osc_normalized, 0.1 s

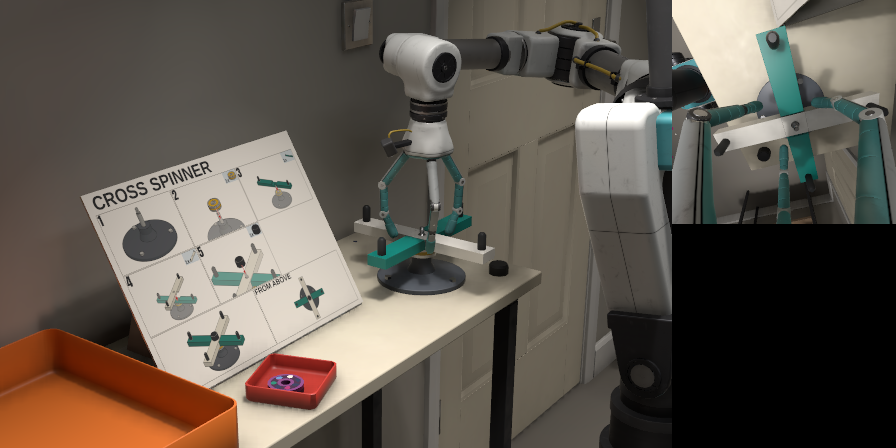R 449 -125 883, 3 -3 -100, 68 -73 4, 86, tips 0 -43 199, 46 26 199, -46 27 199. Base. Camera -398 1278 1476, 56 -76 -33, -81 -59 -1

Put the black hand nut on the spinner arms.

[-0.023, -0.029, 0.050, -0.003, 0.005, 0.063, 0.06, 0.000, 0.000, 0.000, -0.009, -0.004, 0.000, 0.009, -0.004, 0.000, 0.000, 0.000, 0.000]
